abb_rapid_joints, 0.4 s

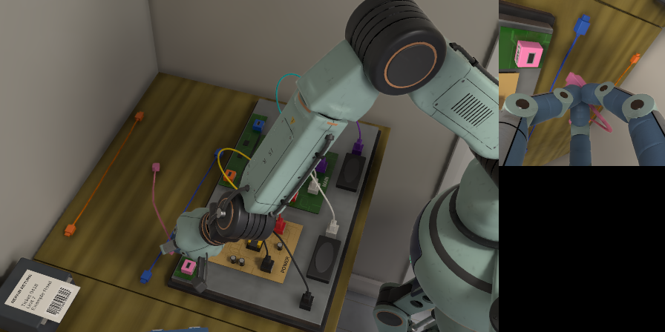R joints -34 35 112 -92 28 126, 525 227 936, 60 -12 -79, 78 -12 61, 0, tips 0 -8 146, 7 3 146, -8 3 146. Torso joints 306. Base. Camera 196 781 1907, 20 -61 -76, -95 -32 0
MoveAbsJ [-33.5,34.7,112.0,-91.6,28.2,126.1], vmax, fine, tool0;
g_MoveTo 0.0;
Set_thumb [0.0,-7.8,146.0];
Set_index [7.1,2.7,146.3];
Set_middle [-8.0,2.6,146.3];
Set_torso [305.9];
Set_base [0.0,0.0,0.0];

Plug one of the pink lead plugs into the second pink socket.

MoveAbsJ [-31.6,32.3,119.4,-108.1,21.1,135.0], vmax, fine, tool0;
Set_thumb [0.0,-3.5,143.9];
Set_index [-0.6,-0.2,142.1];
Set_middle [-1.0,0.4,142.8];
